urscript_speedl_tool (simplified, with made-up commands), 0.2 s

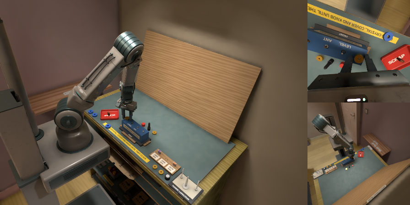R -111 787 992, 1 100 0, -93 1 36, 36. Base. Camera 1700, 4 56 83, 100 -7 0

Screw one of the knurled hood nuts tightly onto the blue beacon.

speedl(in_tool([0.000, 0.000, 0.000, 0.00, 0.00, 0.01]), a=5)
rq_move(255)
set_base([0.000, 0.000, 0.00])
